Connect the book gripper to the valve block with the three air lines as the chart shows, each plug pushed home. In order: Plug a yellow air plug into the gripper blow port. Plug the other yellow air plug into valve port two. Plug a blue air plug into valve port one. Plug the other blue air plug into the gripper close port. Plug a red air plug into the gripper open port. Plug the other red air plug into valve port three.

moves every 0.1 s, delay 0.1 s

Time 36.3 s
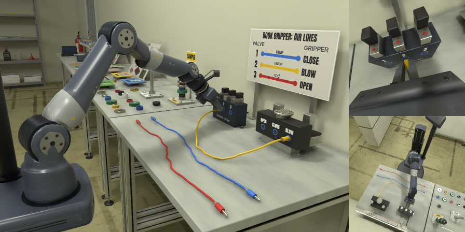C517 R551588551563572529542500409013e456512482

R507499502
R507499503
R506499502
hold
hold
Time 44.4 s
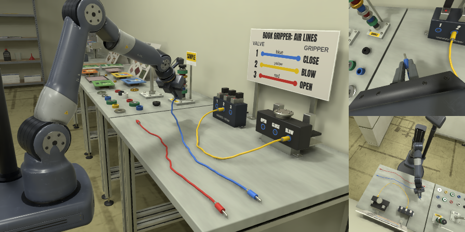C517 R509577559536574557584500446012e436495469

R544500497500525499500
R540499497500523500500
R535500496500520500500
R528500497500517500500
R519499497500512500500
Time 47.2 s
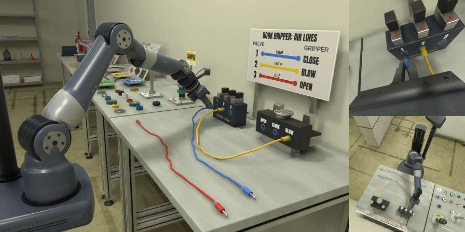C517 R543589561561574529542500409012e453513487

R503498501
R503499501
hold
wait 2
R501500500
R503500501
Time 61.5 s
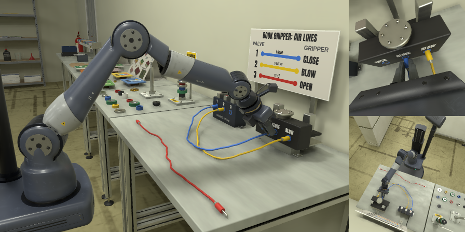C517 R583588480560575528542500409012e471512451

R508499504
R508499504
R500500500500500500500
R500500500500500498500
hold
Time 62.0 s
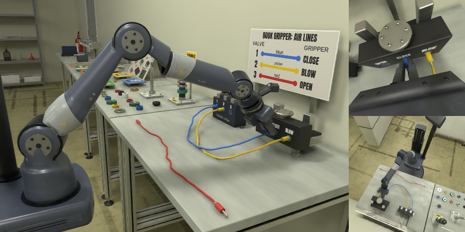C517 R584588480560575528542500409012e471512451

hold
hold
hold
R500499501501500499500
R499499500
hold
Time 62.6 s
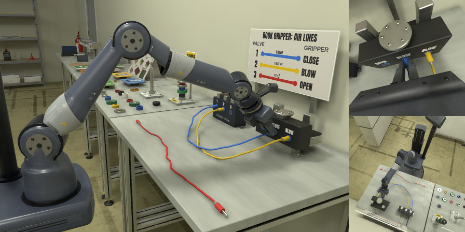C517 R584588480561574529542500409012e471511451

hold
hold
R499499500500500500512
hold
hold
hold
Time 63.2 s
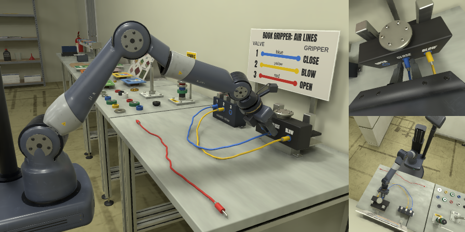C517 R584588480561574529542500409024e471511451

R496493498500500500508
R490481494500502500500
R482475485500507500504
R475478472500515500500
R472486463500521500500
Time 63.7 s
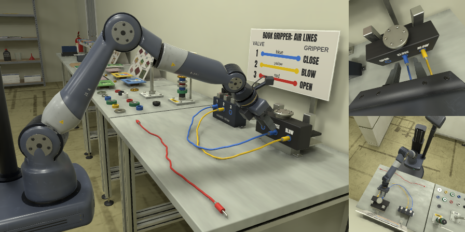C517 R577580474564574521531500405036e462504449

R472493459500524500500
R471498456500525500500
R468500451500525500500
R466500448500524501500
R464500446499524501500
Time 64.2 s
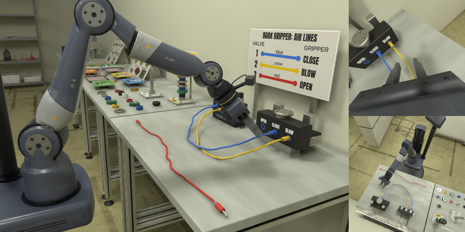C517 R562578452567574495491501400036e450496446

R464500446499524501500
R464500447500523500500
R463502446500524500500
R462503446500524501500
R464509449499523501500
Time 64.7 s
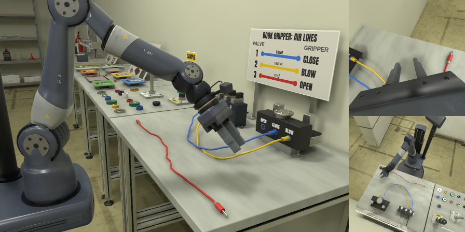C517 R541579421557574465447501415036e435490440

R466516452499523501500
R470521458500521501500
R475520466500518501500
R482515476499513500500
R488511483499509500500
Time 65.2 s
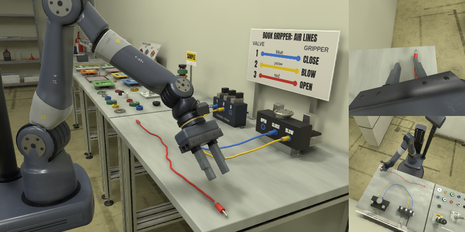C517 R526588401542574448421501438036e436491438

R492507490500505501500
hold
R499500499
hold
hold
R503507495500501500500
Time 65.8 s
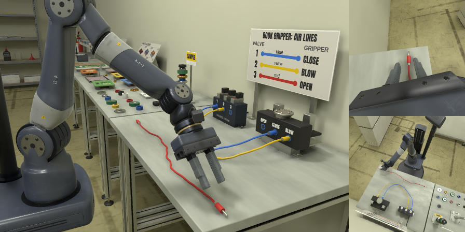C517 R524590398539575446419500442036e437491437

R505515490500502500500
R506517488
R505515490500501499500
R504514492
R503512495
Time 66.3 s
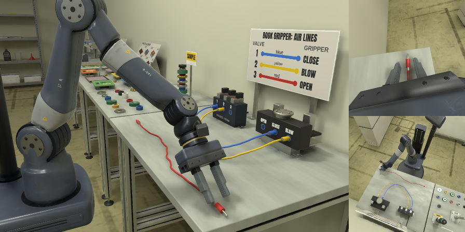C517 R527598393538574445417500444036e444494435

R502508497
R501505498
R500502499
hold
hold
R499500501500500500494
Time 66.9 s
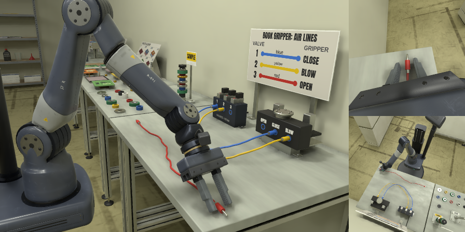C517 R528601392538574445417500444036e448495434

R498501501500500500486
R499501501
R500501500500500500477
hold
R499500500
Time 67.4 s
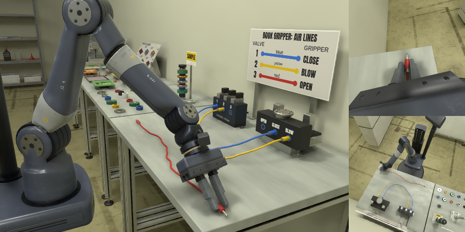C517 R528602392538574445417500444013e449496434

hold
R500498501
R502488504500498500500
R506475510500494500500
R512468523500487500500
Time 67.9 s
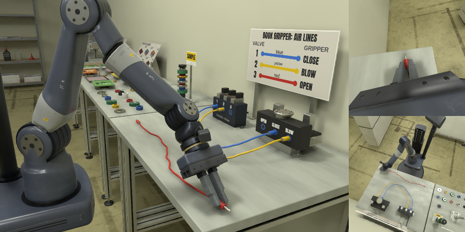C517 R529596394540574446420500441012e445494435

R517468534500480500500
R521472542500477500500
R523478545500476500500
R526484550501475500500
R527490554501476500500
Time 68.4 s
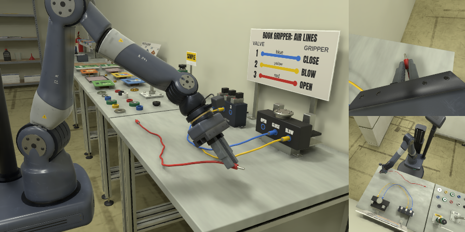C517 R540583417558575467451500413012e437491439

R527495556500476500500
R527497557500476500500
R527497557501476500500
R527497557501476500500
R526497557501477499500
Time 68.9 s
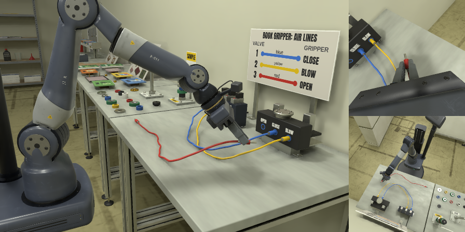C517 R554581445566575492488500401012e442492443

R526497557501477499500
R524498555500477500500
R523499552500478500500
R519499544501482500500
R515500535501485500500
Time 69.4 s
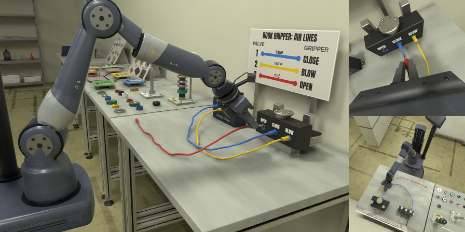C517 R568579476563574521532499405012e455499449

R510500525501489500500
R506500516501493500500
R503499508
R501500502500499500500
R499499499
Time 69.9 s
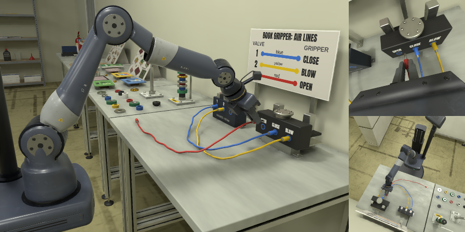C517 R572580485560574529543500410012e460502451

hold
hold
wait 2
R500500498
hold
hold
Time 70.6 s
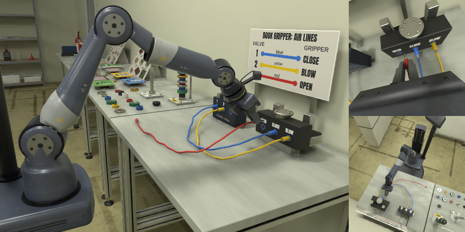C517 R572580484560574529543500410012e460502451

hold
R499506505
R498513511
R498516513
R499514511
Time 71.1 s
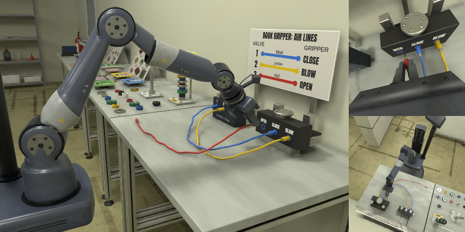C517 R571584488561574528543500410012e461504453

R500511509
R502508508
R504504505
R505501503
R504498502
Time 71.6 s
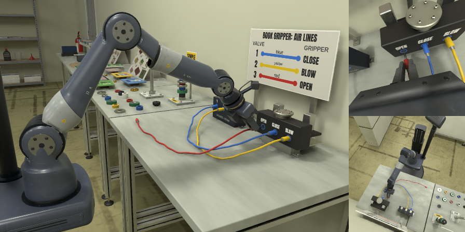C517 R573588492560574529543500410012e464507455

R503499502
R503499501
R503499501
R502499501
R502499501
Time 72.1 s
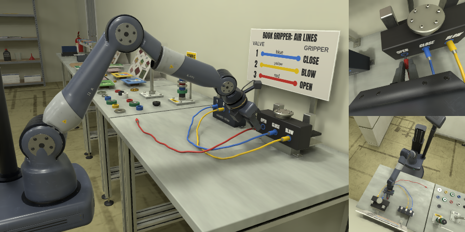C517 R575588493560574529543500410012e465508455

hold
hold
R500499499
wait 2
R502499500
R504499502
R506499503
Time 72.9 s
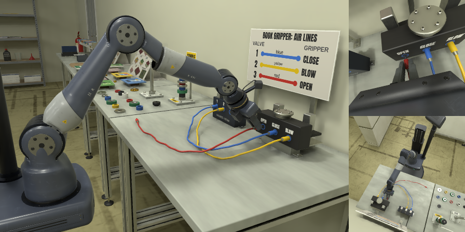C517 R576588493560575529543500410012e466508456

R507499503
R506499502
R506499503
R507499503500501499500
R508499503
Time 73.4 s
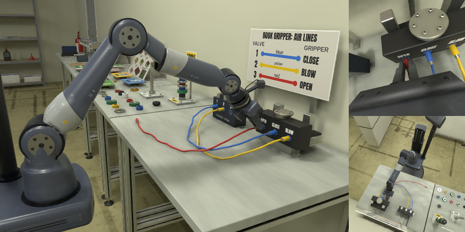C517 R577588494559575528543500409012e468510456

R508499503
R507499503
hold
R500500500500500500500
R501500500501500499500
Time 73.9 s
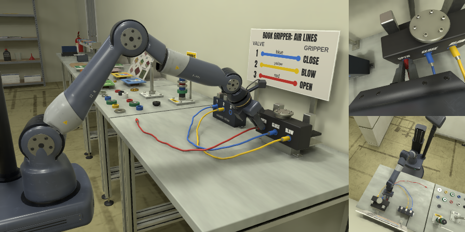C517 R578588494559576527542500409012e468510457

hold
R501499500500500499500
hold
hold
R500499500501500499500
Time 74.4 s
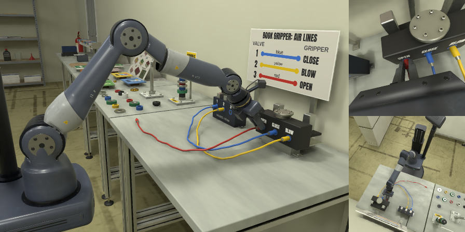C517 R578588494560575528542500409012e468510457

R499499499
R499499499500500499500
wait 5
R498498499
hold
hold
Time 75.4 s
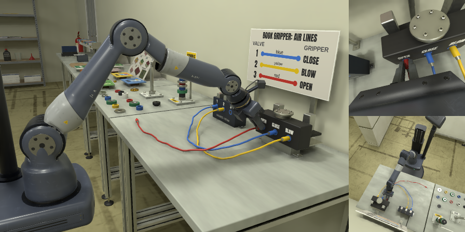C517 R578588494560575528542500409012e468510457

R499499499
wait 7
R499499499500500500512
hold
hold
hold
R498496500500500500507
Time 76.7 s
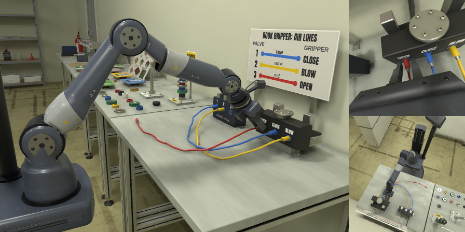C517 R578588494560575528542500409024e468510457

R492486497500499500500
R482477497500497500505
R467477504500492500500
R454482513500486500500
R447490520500482500500
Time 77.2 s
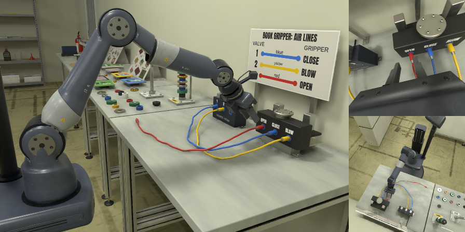C517 R568580495558575533550500413036e461504455

R445497525500481500500
R443500527500482500500
R443500527500484501500
R445500526500485501500
R444500525501485501500
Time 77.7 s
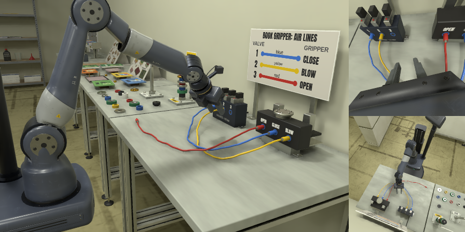C517 R538578509545575549575499433036e444494453

R445500525501486501500
R444500526500485500500
R444500525500485500500
R444500525500485501500
R445500525500485501500
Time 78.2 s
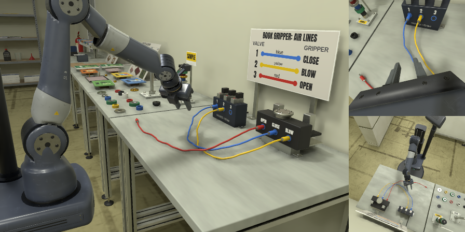C517 R508578523530574560590500456036e430490452

R445500524500485500500
R445502524500485500500
R446507524500485501500
R451514522500486501500
R455519519500487501500
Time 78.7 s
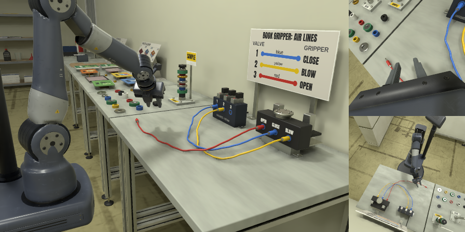C517 R476582538511575565599499484036e421488452

R463519516500489500500
R472516512501491500500
R479512508501494501500
R487507505500496501500
R494503502
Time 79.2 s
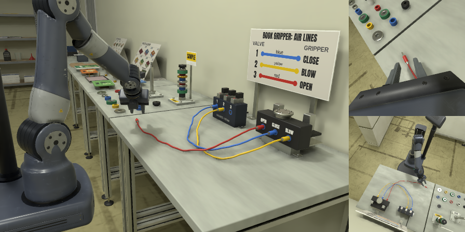C517 R462589544501575567600500498036e422489456

R498501500500499500500
hold
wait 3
R501499500
hold
R501500500
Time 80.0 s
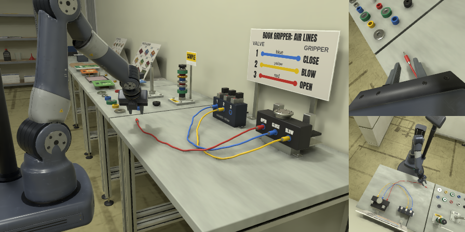C517 R461590545500575566600500500036e422489457

hold
hold
R500500500
R500506506
R500513512
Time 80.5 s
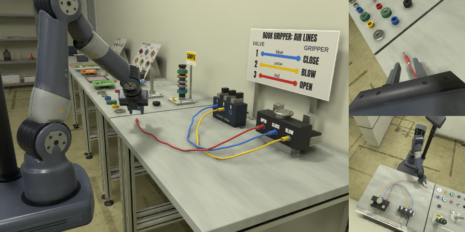C517 R462591546500575566600500500036e423489458

R500517513
R499516511
R499513508
R500510505
R501508503
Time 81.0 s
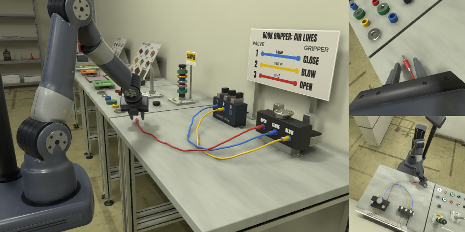C517 R461599552500575566600500500036e427492466

R500505502
hold
R500500499
hold
hold
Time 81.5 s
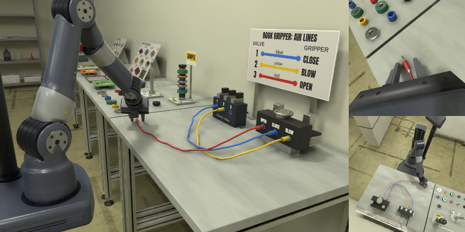C517 R462601553500575566600500500036e429493468

R500500499500500500494
R499501499500499500486
R499501499
R500501499500500500476
hold
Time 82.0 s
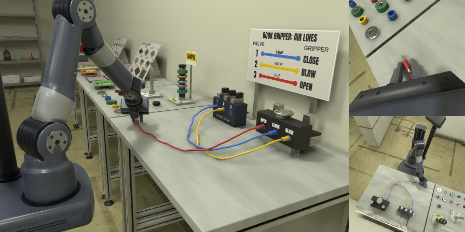C517 R461601553500575566600500500018e429493468

hold
R500500499
R501498499
R505487498500503500500
R512474497500506500500
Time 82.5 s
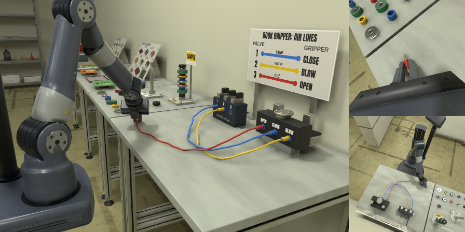C517 R462601553500575566600500500013e429493468

R526465495500512500500
R539462493500518500500
R548464491501522499500
R553468490501524499500
R557478489500523500500
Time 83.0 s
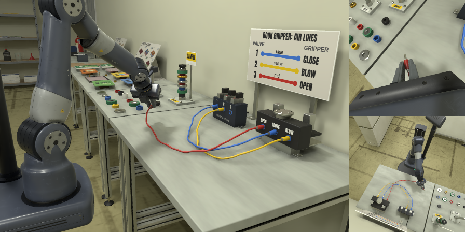C517 R480583549520574564596500471013e425490459

R562487488500523500500
R561494487500522500500
R561496487500521500500
R561497487500521499500
R561497487500521499500
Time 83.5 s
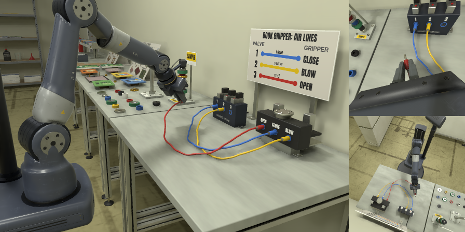C517 R514577542543575551576500435013e432492461

R558497487500520500500
R557498487500519500500
R548499488500517500500
R538500490500514500500
R527500493500510499500
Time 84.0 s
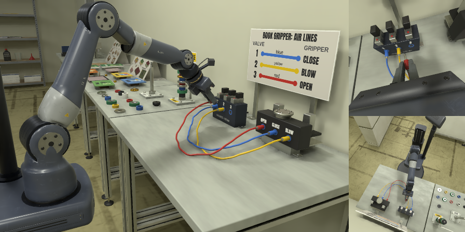C517 R543576536558575533549500413013e445499468

R517499496500506499500
R508499498
hold
hold
hold
hold
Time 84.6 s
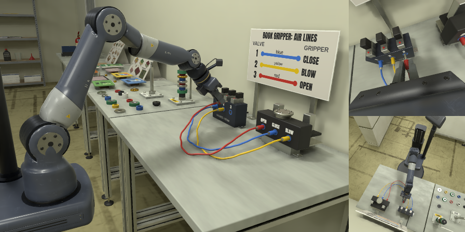C517 R549576534561574528543500409013e450502470

hold
R498499499
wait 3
R500509501
R501518502
R502523503
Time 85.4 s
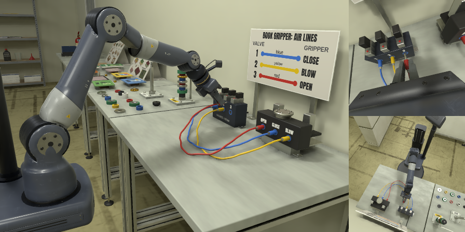C517 R549580535560574528543500410013e451503471

R501520502
R502517502
R503511503
R505506503
R505502502
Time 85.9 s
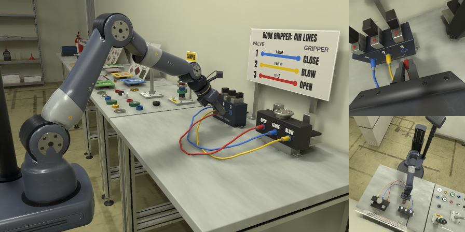C517 R551588537560574528543500410013e455507474

R505500501
R504499501
R503499501
R502498500
R502498500
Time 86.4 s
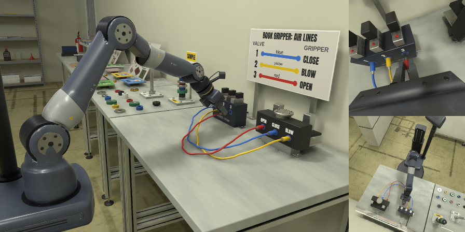C517 R554588538560574528543500410013e456508475

R503499501
hold
R500499500500500500500
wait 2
R500499500
R502499500
